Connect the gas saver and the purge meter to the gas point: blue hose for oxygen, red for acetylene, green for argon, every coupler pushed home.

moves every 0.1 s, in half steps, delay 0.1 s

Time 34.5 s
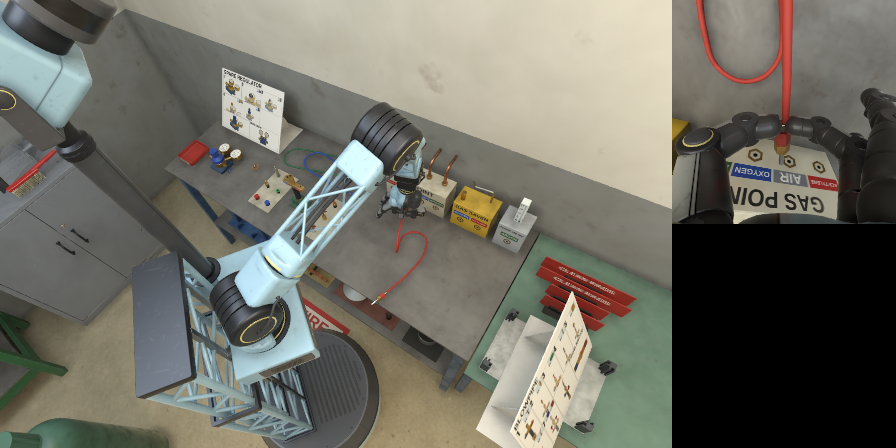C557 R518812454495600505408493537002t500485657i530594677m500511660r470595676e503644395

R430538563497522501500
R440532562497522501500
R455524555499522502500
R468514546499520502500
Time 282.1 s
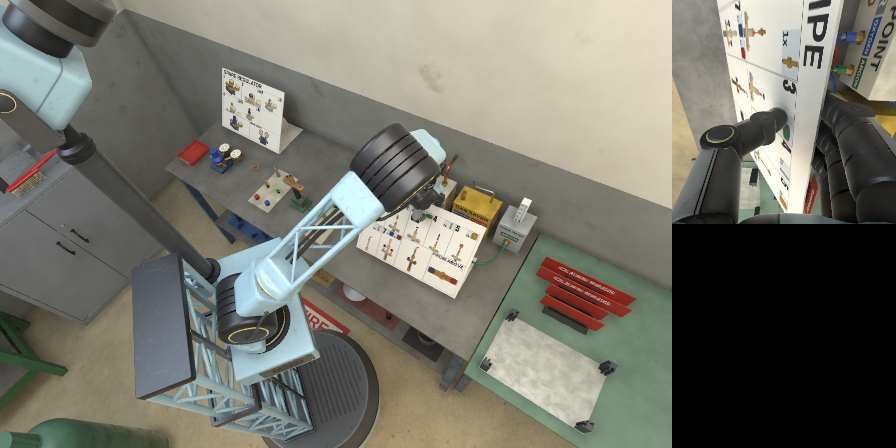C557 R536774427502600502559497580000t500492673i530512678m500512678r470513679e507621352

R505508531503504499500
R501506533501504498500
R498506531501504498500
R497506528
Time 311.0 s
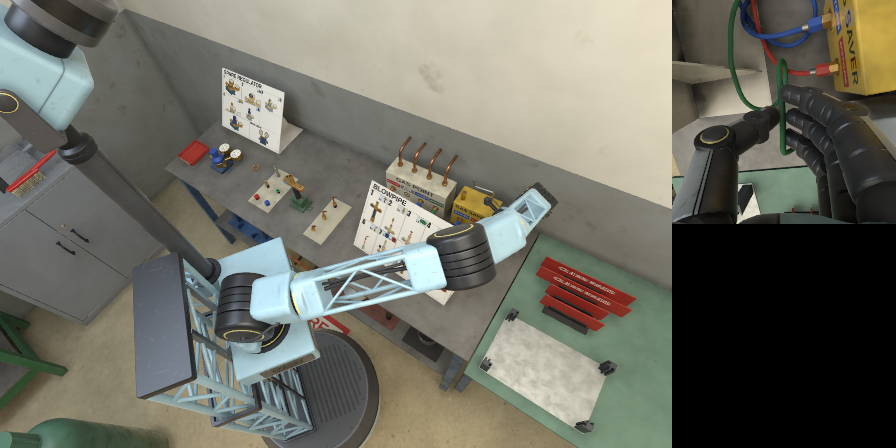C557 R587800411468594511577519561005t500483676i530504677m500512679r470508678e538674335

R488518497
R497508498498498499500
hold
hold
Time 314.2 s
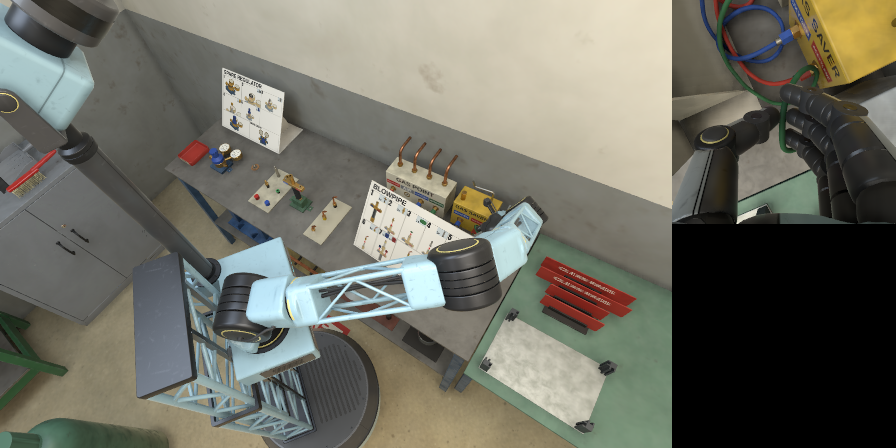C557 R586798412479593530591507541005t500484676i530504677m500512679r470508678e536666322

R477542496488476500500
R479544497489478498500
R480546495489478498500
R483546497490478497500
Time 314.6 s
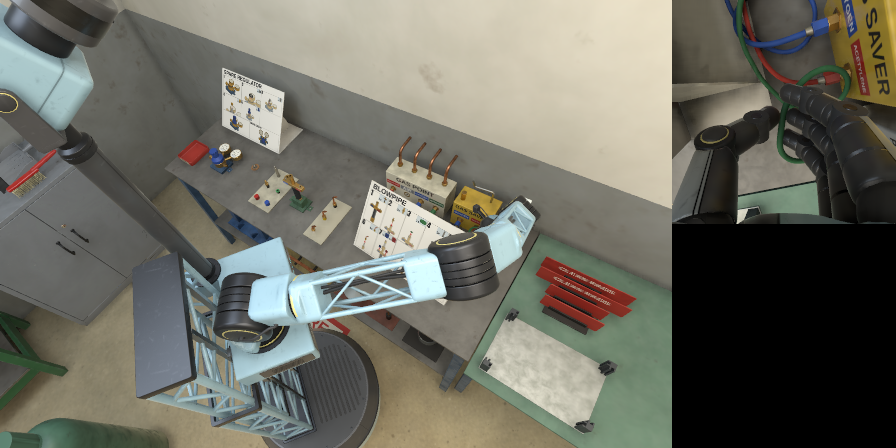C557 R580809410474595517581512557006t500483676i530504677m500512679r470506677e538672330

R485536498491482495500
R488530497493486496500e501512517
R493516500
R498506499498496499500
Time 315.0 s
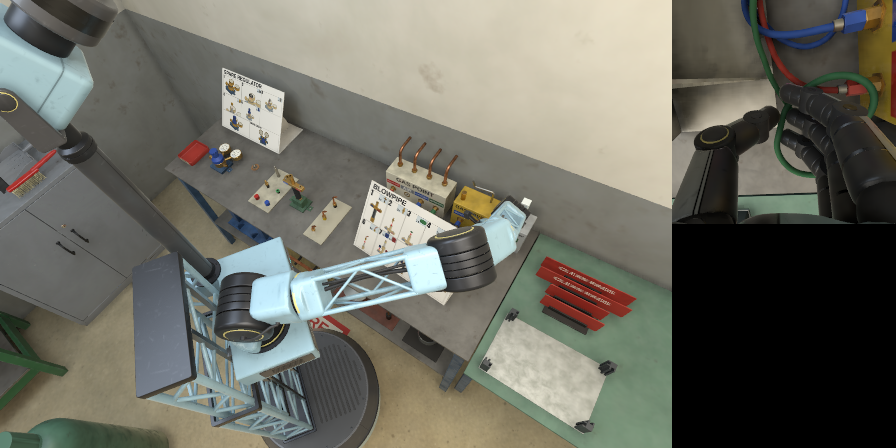C557 R577816410474596510575513565006t500483676i530504677m500512679r470506677e538675334

hold
hold
hold
Rt500505497i500505500m500497498r500505500
Rt500496499i500515501m500506499r500513501
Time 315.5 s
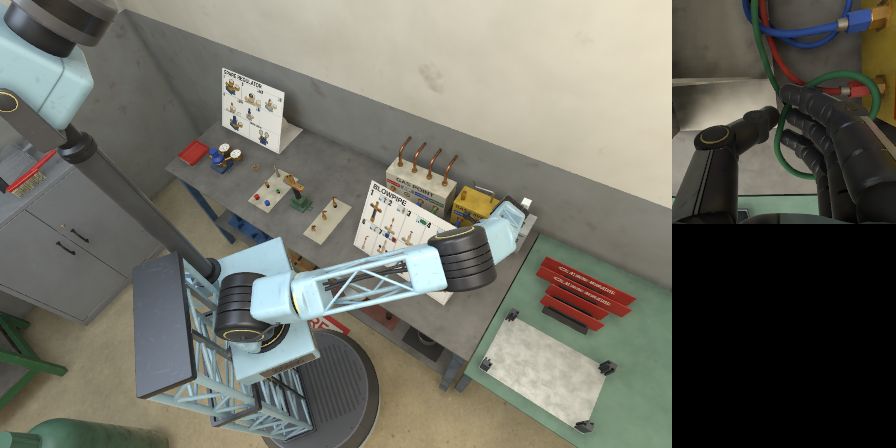C557 R577816410475596510574513566007t500483676i530504676m500513679r470506677e538675334

Rt500490499i500521501m500512499r500519501
Rt500489500i500521502m500513500r500515501
Rt500492500i500516502
Ri500512501m500504500
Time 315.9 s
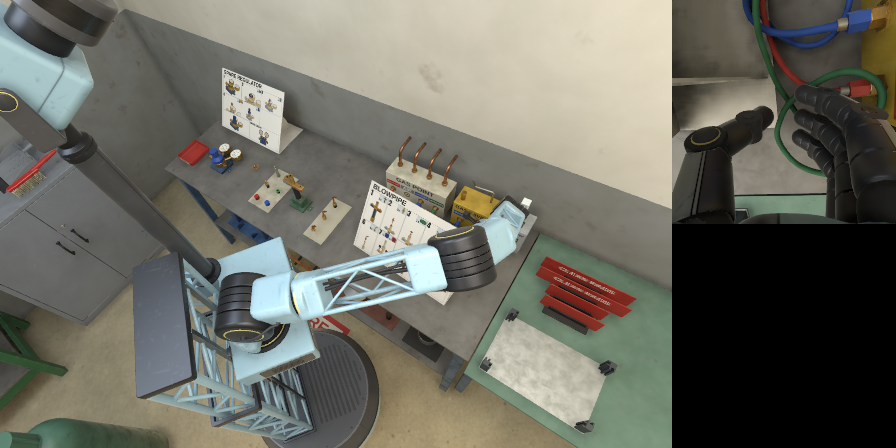C557 R577816410475596510574513566027t500474676i530522677m500524678r470523678e538675334

Rt500499500i500509501
R500498500i500507501m500499500
R502480501498500499500
R503460502497498498500i500504502
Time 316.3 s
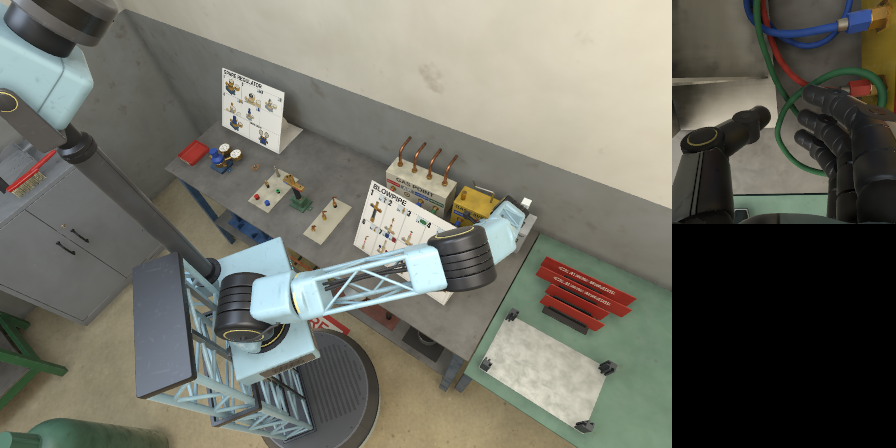C557 R577815410475596510574513566031t500472676i530529678m500526678r470525678e538675334

R503440502494496499500i500498501
R503426502493496500500i500494500
R505422503493494500500i500494499
R505424503493494500500e484458507
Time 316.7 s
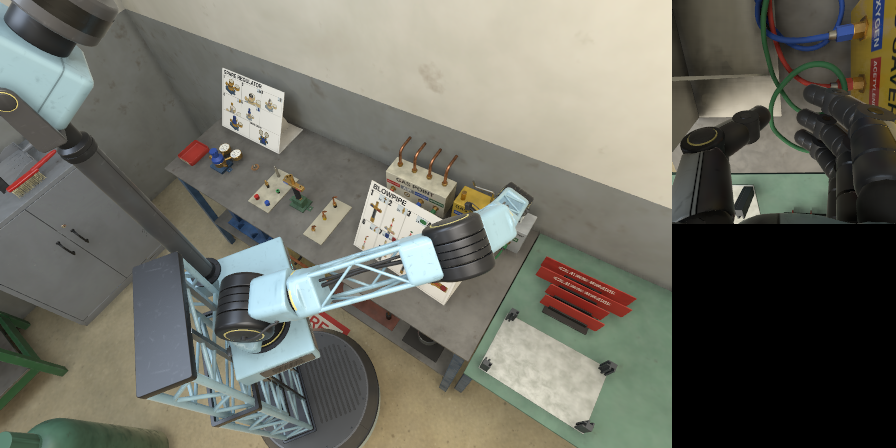C557 R579799410476597504572515567030t500472676i530527679m500525678r470525678e535663336

R503434502494496499500e487464506
R503448499494496499500e489470507
R502470501
hold
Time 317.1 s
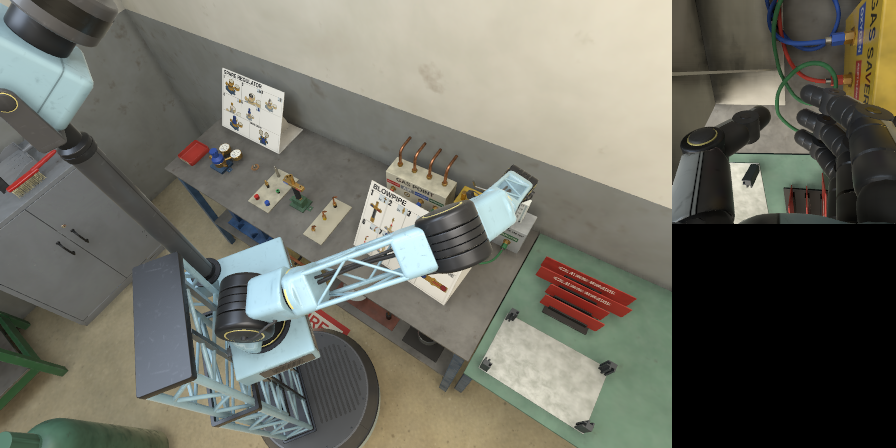C557 R579788410477597500571517569030t500472676i530526678m500525678r470525678e533658337

hold
hold
R507488511497500501500
R516474524497498501500
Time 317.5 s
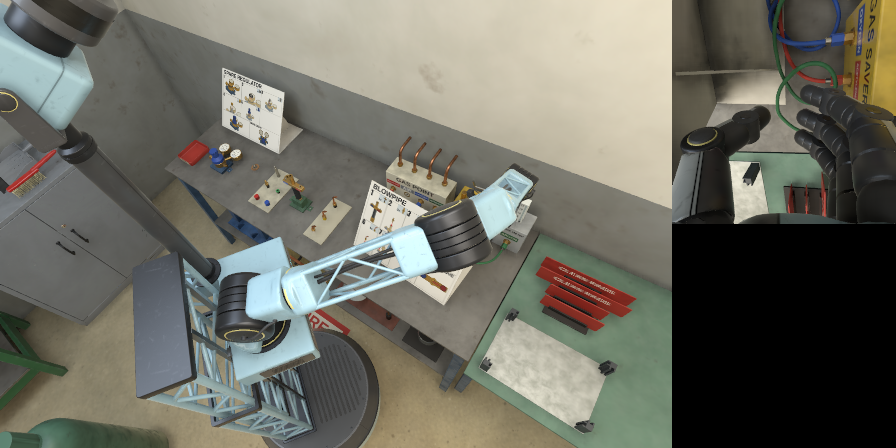C557 R580787411476597499570518569030t500472676i530526678m500525678r470525678e532657339

R515458533495496501500
R508444533491494499500
R492430528490494497500
R474422524490496497500
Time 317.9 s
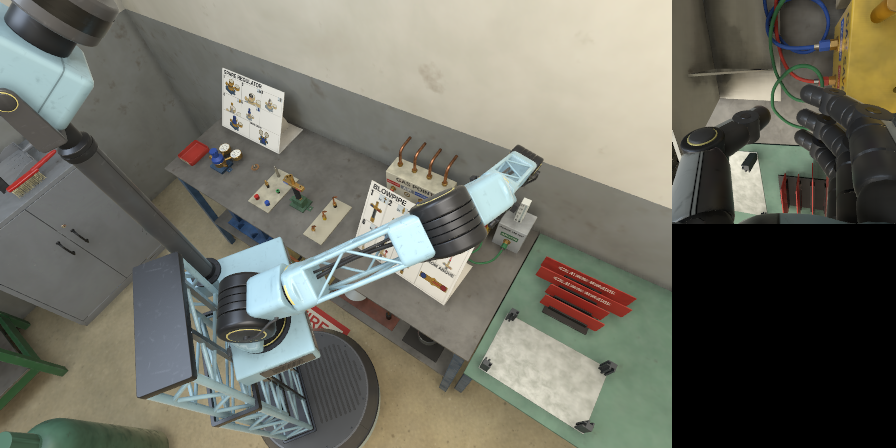C557 R582778417476597494568521570030t500472676i530526678m500525678r470525678e531656344

R456422518490496497500e469442516
R443430517490496497500e465438512
R430442516490498497500e463438508
R419452514492498498500
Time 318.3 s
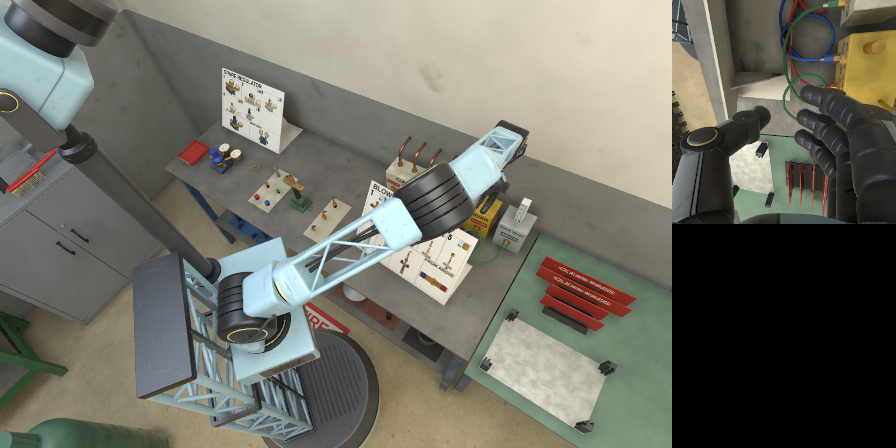C557 R570761422480597487567523570030t500472676i530526678m500525678r470525678e522640349

R412468515494496499500
R409480515497496498500
R408492517497496498500
R409500515499496497500
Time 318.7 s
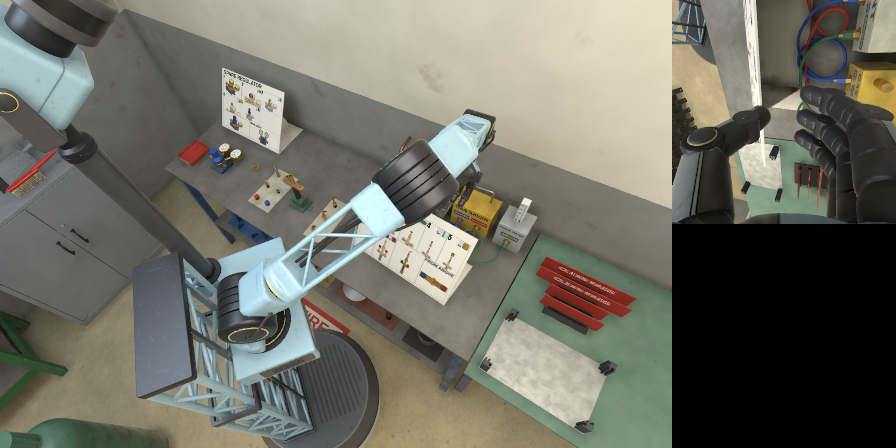C557 R553756425483597483566524571030t500472676i530526678m500525678r470525678e516631350

R423514512502496497500e476474504
R438526507505498496500e486482501
R456542499509498493500e492488498
R467552497511500490500e494492494
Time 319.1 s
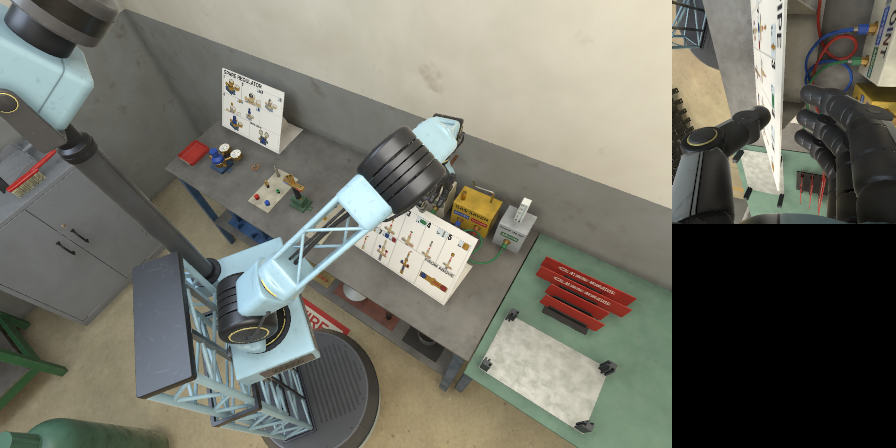C557 R537761427488598486565519574030t500472676i530526678m500525678r470525678e509623352

R474558489513500489500e497496493
R479558485512500491500e499496495
R484548484511500493500
R488536488509500493500
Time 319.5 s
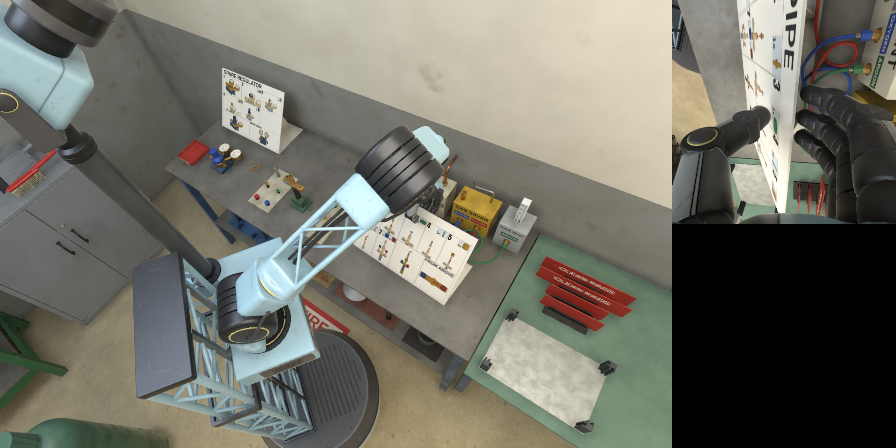C557 R532774425494600494566508575030t500472676i530526678m500525678r470525678e509623352

R495518492
hold
hold
hold
hold
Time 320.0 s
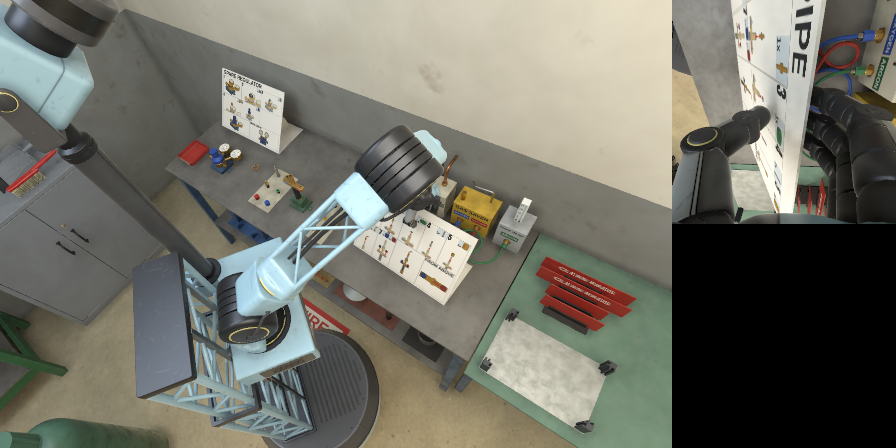C557 R532776424496600496566506575030t500472676i530526678m500525678r470525678e509622352

Rt500503500i500497500m500496500r500497500
Rt500505500i500495500m500495500r500495500
Ri500495500m500495500
Rt500505500i500495500m500495500r500495500
Rt500505500i500495500m500495500r500495500
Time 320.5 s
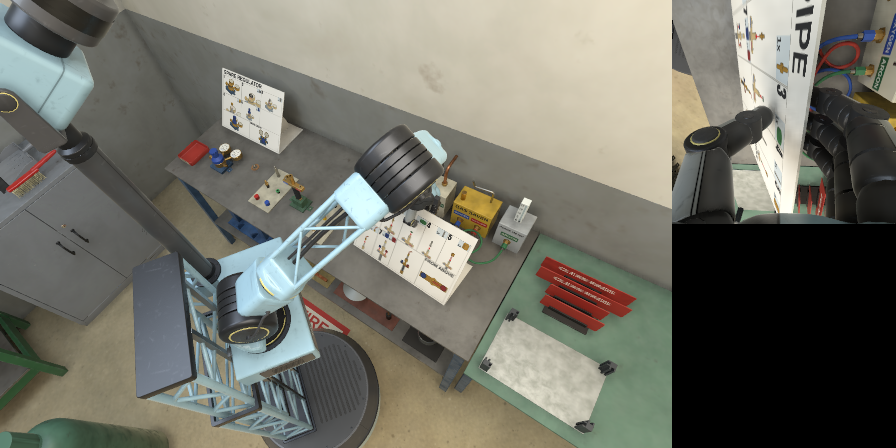C557 R532776424496600496566506575022t500476676i530522678m500521678r470521678e509622352

Rt500505500i500495500m500495500r500495500
Rt500505500i500495500m500495500r500495500
Rt500499500i500495500m500495500r500495500
R500500500i500495500m500495500r500495500
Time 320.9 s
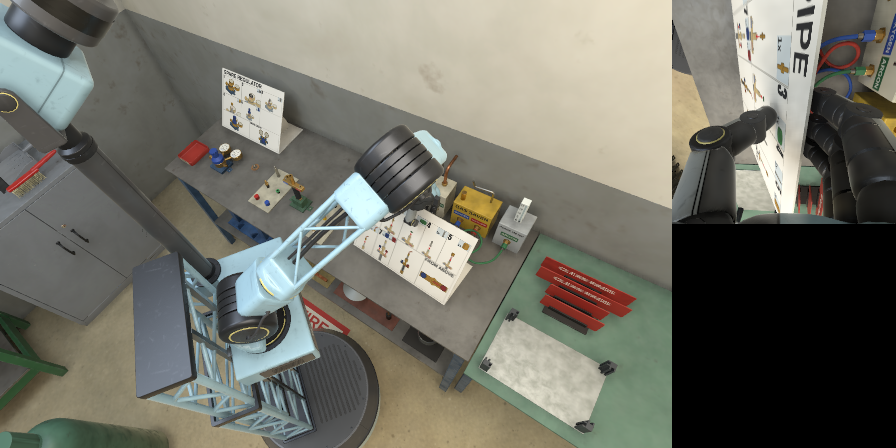C557 R531776424496600496566506575011t500481676i530516678m500514678r470515678e509622352

Rt500498500i500495500m500494500r500495500
Ri500495500m500494500r500495500
Ri500495500r500495500
Rt500509497i500496498m500496498r500496498
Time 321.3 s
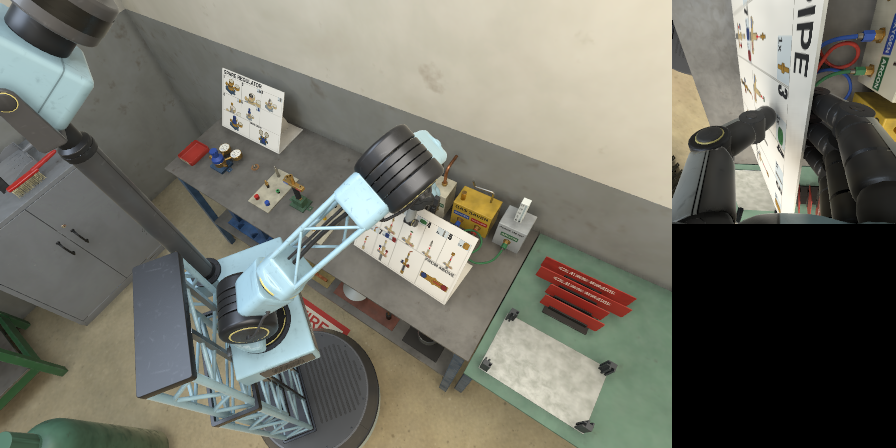C557 R532776424496600496566506575007t500479676i530510678m500509678r470510678e509622352

Rt500502500i500499500m500499500r500499500
Rm500499500
Rt500512495i500493498m500492497r500493497
Rt500525488i500486494m500485493r500486494
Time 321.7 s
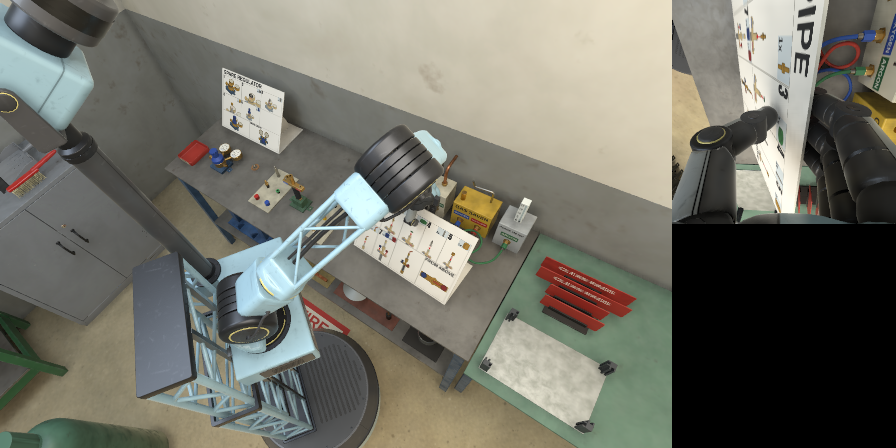C557 R531776424496600496566506575001t500482675i530507678m500506678r470507678e509622352

Rt500532482i500483491m500481490r500482491
R502500504501498498500t500530483
R504498512504496498500i500484492m500481491r500483492
R508498519505494496500t500530484
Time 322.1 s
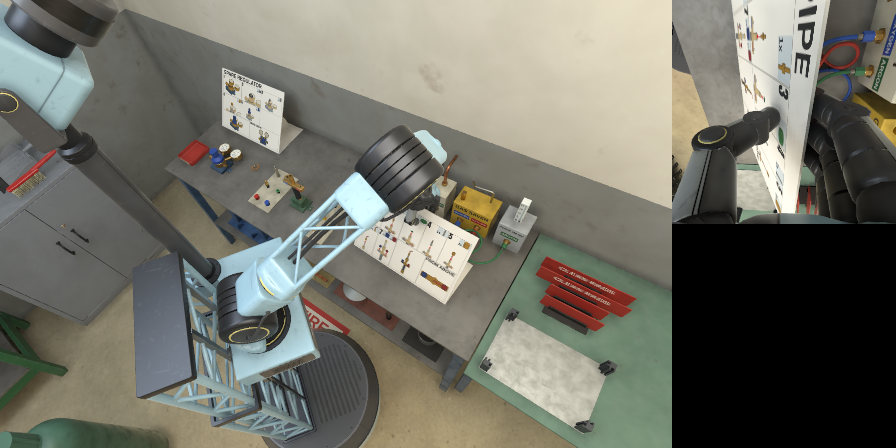C557 R532776425497600496565505576000t500484674i530505677m500505678r470505677e509623352

R510498522506492494500
R512498523508492495500m500481490
R511500525508492495500
R510500522508492495500
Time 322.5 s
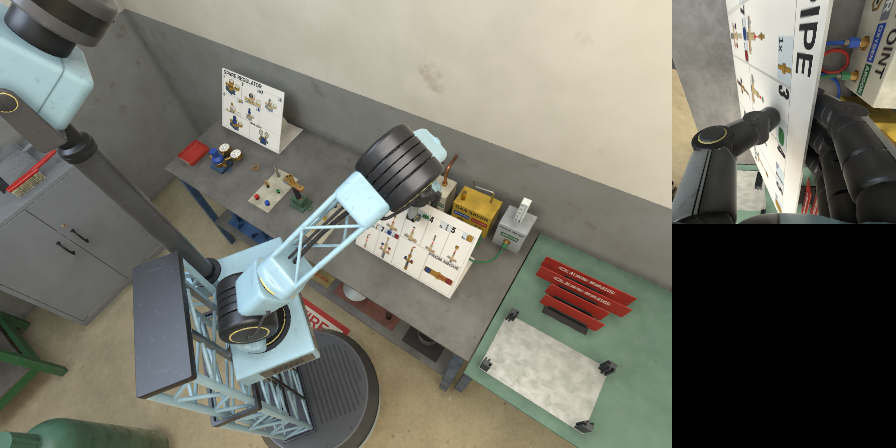C557 R534776430500600500560500580000t500484674i530505677m500505678r470505677e509623353

R507500520508494495500
R504504516505496496500
R503504511
R500506507504498498500t500529484i500482490
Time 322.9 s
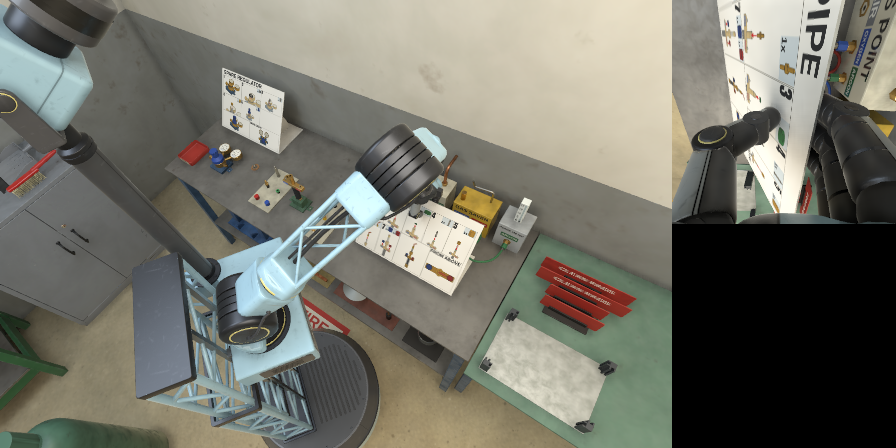C557 R536775432501600502558498581000t500484674i530506678m500505678r470505677e509624354

hold
hold
hold
hold
hold
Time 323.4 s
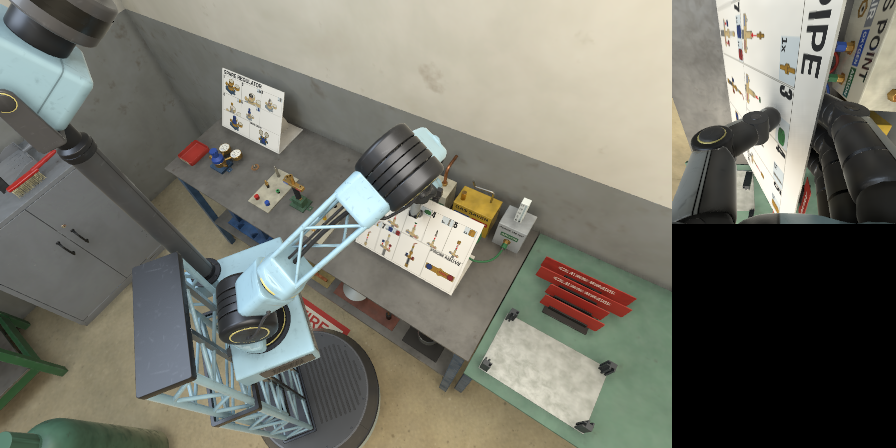C557 R536775432502600502558497581000t500484674i530506677m500505678r470505677e509624354

R500506507
R504506509
R504506512
R504506512
R504508509
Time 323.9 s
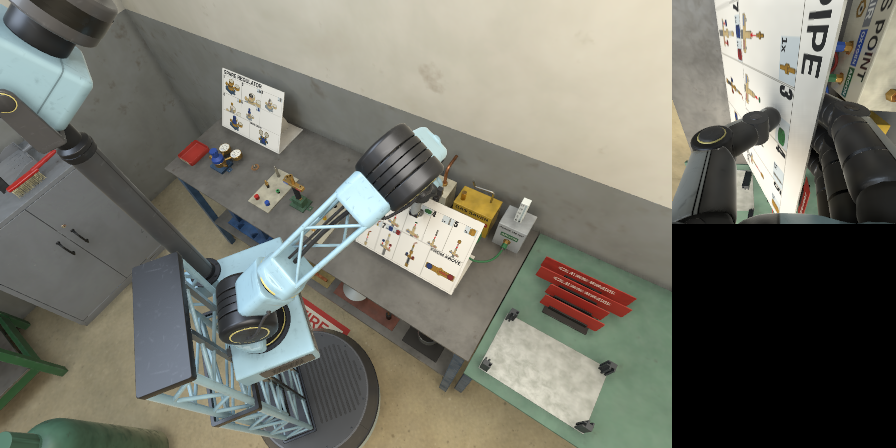C557 R536775433502600502558497581000t500484674i530506677m500505678r470505677e509624354

hold
R500508504504498498500
hold
Rt500527487i500483491m500482490r500485492
R497508501500498500500t500522491i500486493m500484492r500487494
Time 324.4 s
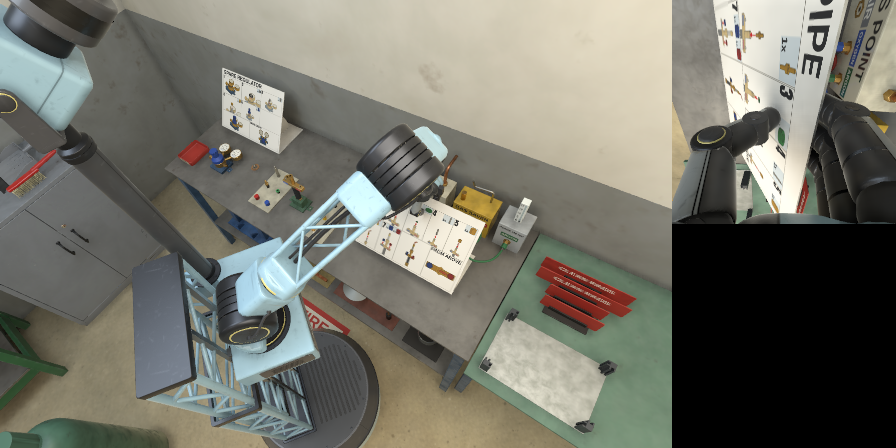C557 R537775434501600502558498582000t500484674i530506677m500505678r470505677e510624354

R495508497496498502500t500517494i500488495m500487494r500490496
R492508493496500502500t500511497i500491496m500490495r500493497
R491506492496500502500t500506498i500494497m500493496r500496498
R491506492495500504500t500505499i500495498m500494497r500497499
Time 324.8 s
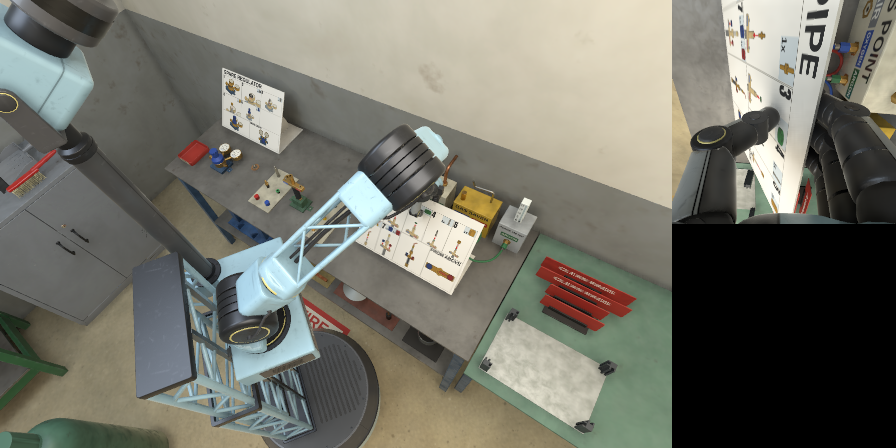C557 R536775432499600499558502582000t500483674i530506678m500505678r470505678e510625355

R494504494495500504500t500504499i500496498m500495497r500498499
R495502497496500502500t500503500m500495498r500499499
hold
Rt500503500i500497499
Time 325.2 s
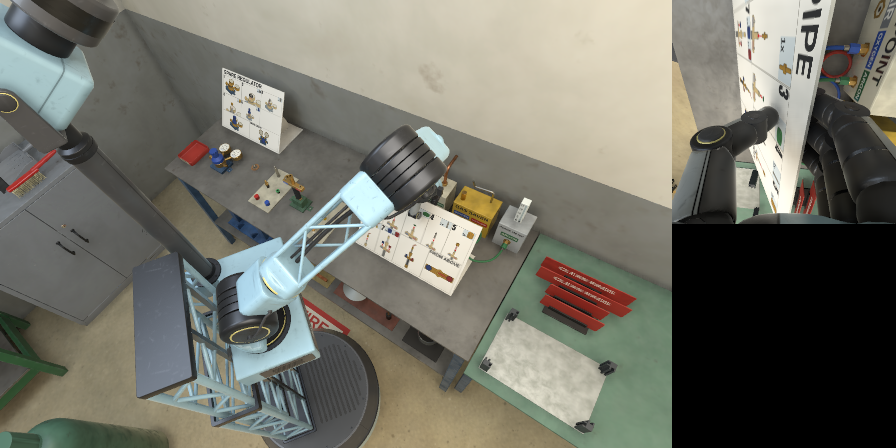C557 R534776431497600495557506582000t500482675i530506678m500505678r470505677e511626355

Rm500496498
Rt500503499i500498499r500500501
Rm500497498
Rt500502499i500499499m500498499r500501500
Rt500501500i500499500m500499500r500500499
Rt500499500i500501500m500501500
Rr500501500
Rt500499500i500501500m500501500
Ri500502500m500502500r500502500
Rt500498500i500504500m500504500r500504500
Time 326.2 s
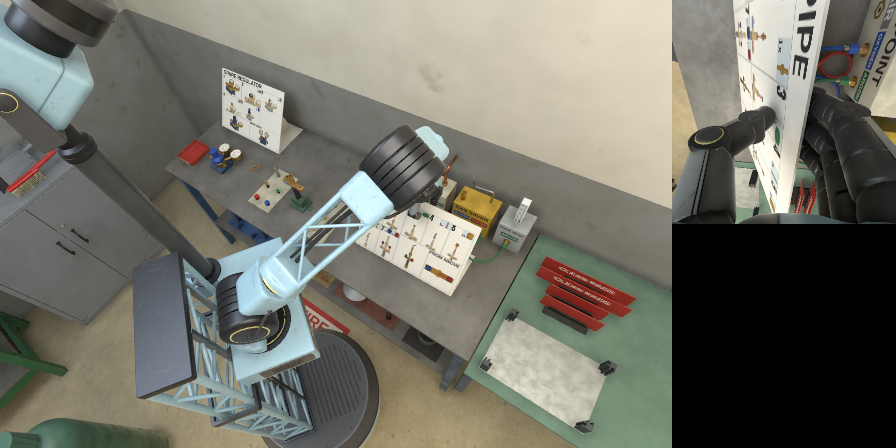C557 R534776431497600495557506582005t500478676i530507678m500506678r470506677e511626355

Rt500494500i500509500m500509500r500509500
Rt500489499i500514500m500515500r500515500
Rt500486499i500516500m500517500r500517500
Rt500483499i500515501m500516501r500516501
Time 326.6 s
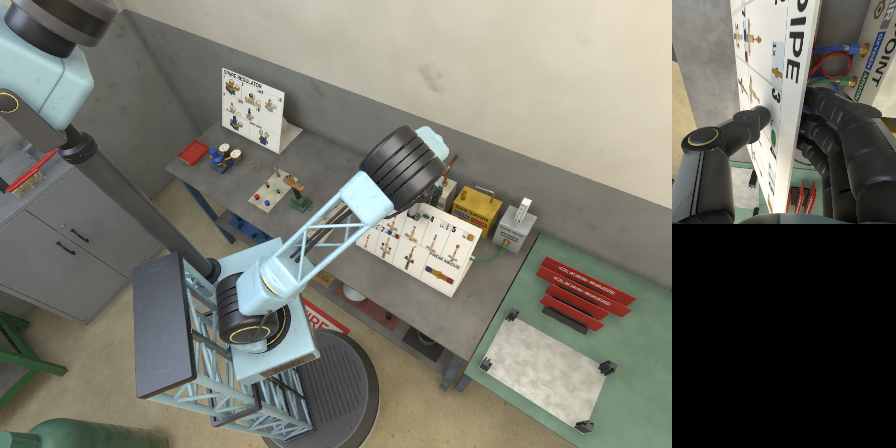C557 R534776431497600495557506582023t500471676i530518677m500517678r470517677e511626355

Rt500488500i500513501m500514501r500514501
Ri500510500m500511500r500510500
Rt500499501r500506500
Rr500503500
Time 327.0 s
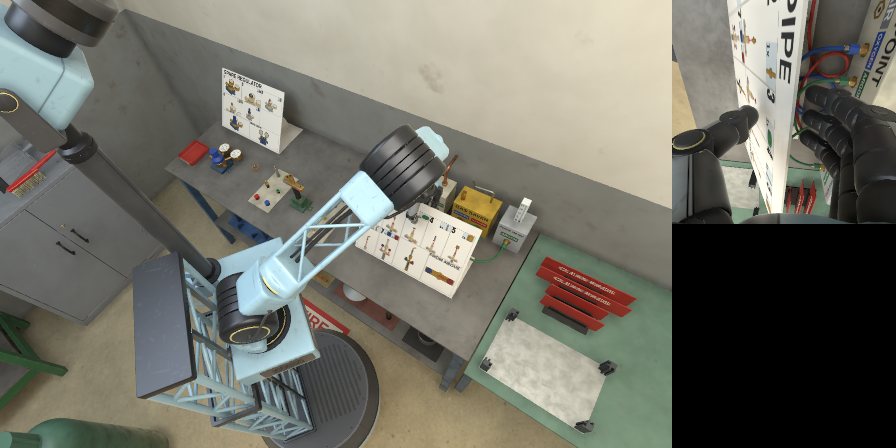C557 R534776431497600495557506582053t500457676i530533678m500534678r470533678e511626355

Rt500503500m500501500
Rt500503500
Rt500503500
Rt500503500
R499500497t500502500i500499500m500498500r500499500
R497500489t500504500i500497500m500497500r500498500
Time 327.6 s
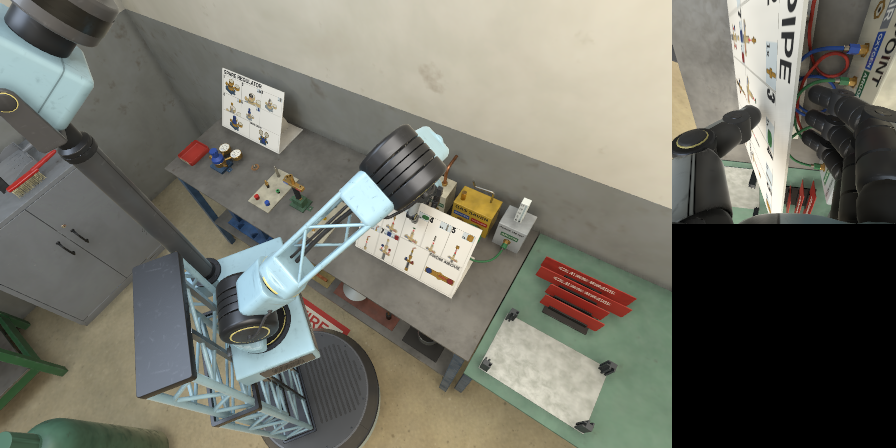C557 R534776431497600495557506582051t500461676i530535678m500535678r470535678e511626355

R496500479500502500500t500506499r500497500e500494484
R496500484t500501500i500499500m500499500r500499500
Rt500503499i500499500m500498500r500499500
Rt500501500m500499500
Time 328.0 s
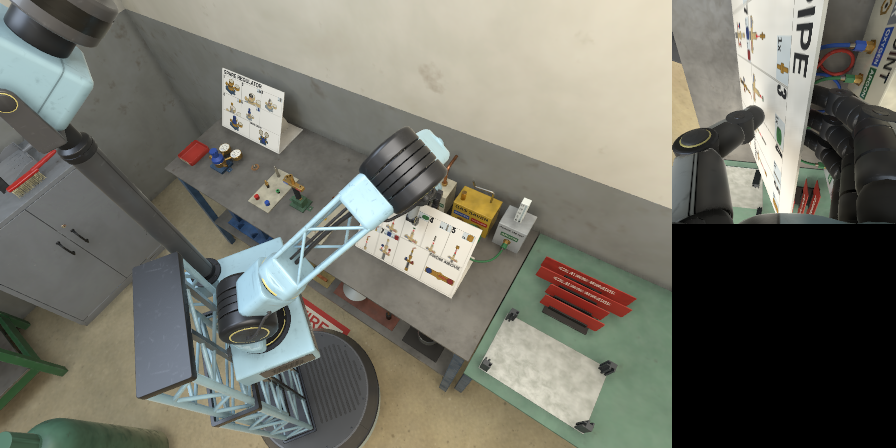C557 R534776428497600495558506581045t500465676i530533678m500533678r470533678e511625353

Rm500499500r500499500
Rt500504500i500496500m500496500r500495500
Rm500495500
Rt500504500i500496500m500495500r500496500
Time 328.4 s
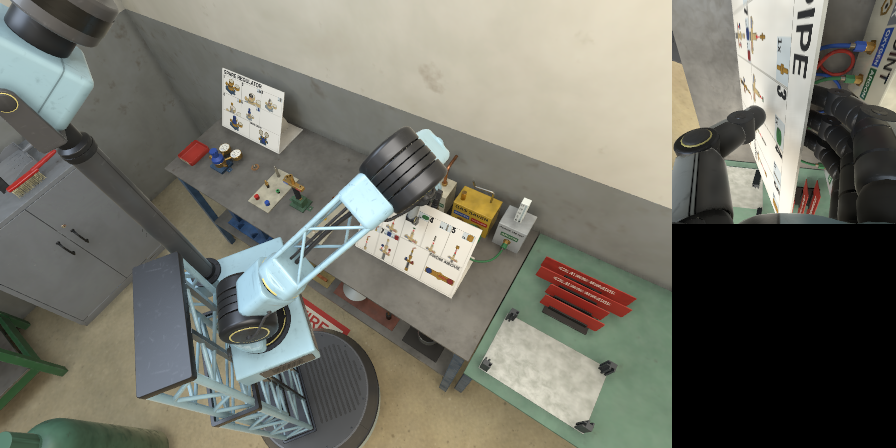C557 R534776428497600495558506581038t500468675i530530678m500529678r470529678e511625353

Rt500504500i500496500m500495500r500496500
Rt500504500i500496500m500495500r500496500
Rt500504500i500496500m500495500r500496500
Rt500504500i500496500m500495500r500496500
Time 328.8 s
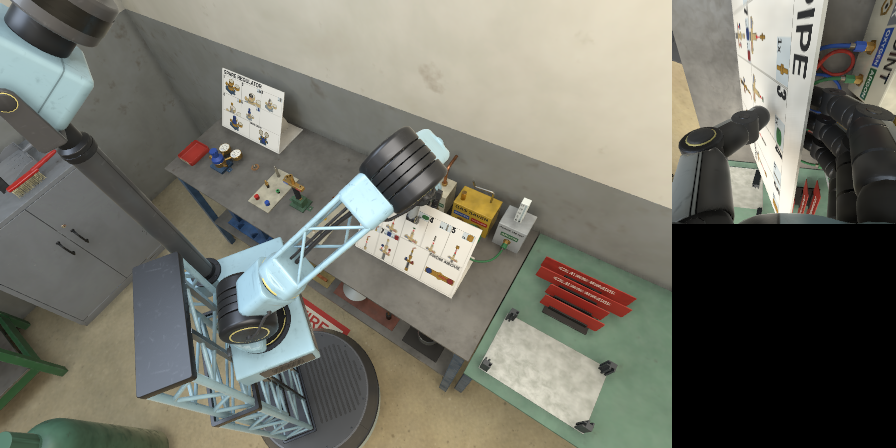C557 R534776428497600495558506581028t500472675i530525678m500523678r470525678e511625353

Rt500504500i500496500m500495500r500496500
Rt500504500i500496500m500495500r500496500
Rt500504500i500496500m500495500r500496500
Rt500504500i500496500m500495500r500496500
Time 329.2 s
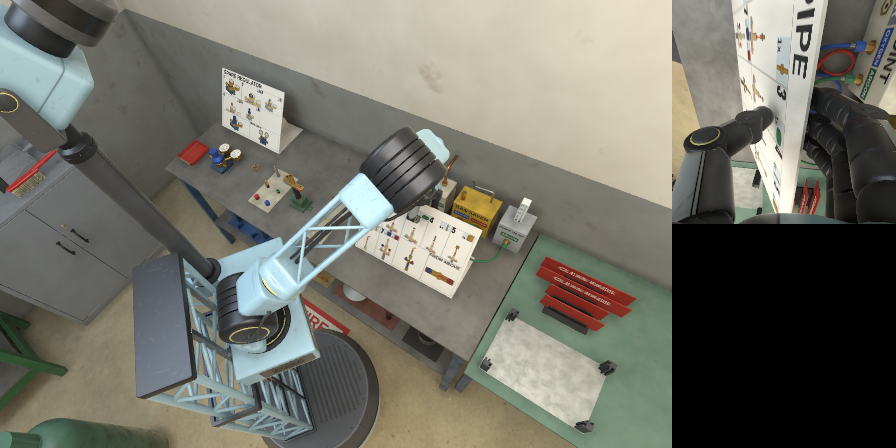C557 R534776428497600495558506581019t500476675i530521678m500518678r470521678e511625353

Rt500504500i500496500m500495500r500496500
Rt500504500i500496500m500495500r500496500
Rt500499500i500496500m500495500r500496500
Ri500496500m500495500r500496500
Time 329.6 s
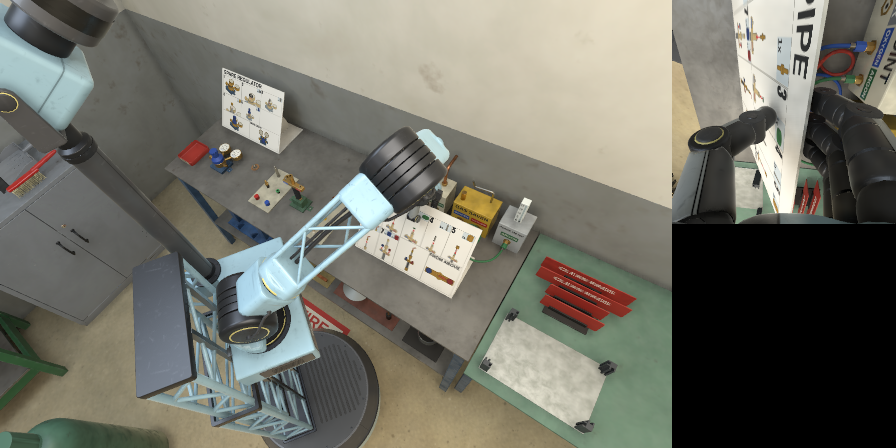C557 R533776428497600495558506581009t500479676i530516678m500512678r470515678e511625353

Rt500498500i500496500m500495500r500496500
Ri500496500r500495500
Ri500496500r500495500
Ri500496500r500495500
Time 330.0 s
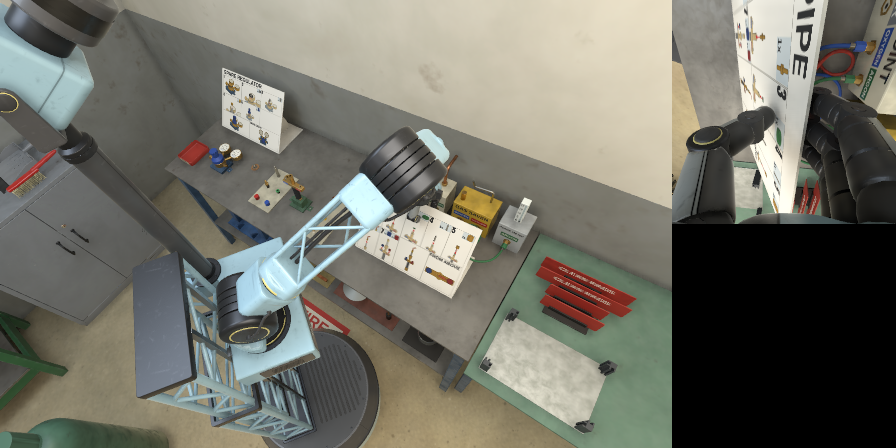C557 R534776428497600495558506581006t500478676i530512678m500507678r470511678e511625353

Ri500496500
Rt500508498i500497499m500496499r500497499
Rt500501500i500499500m500499500r500499500
hold
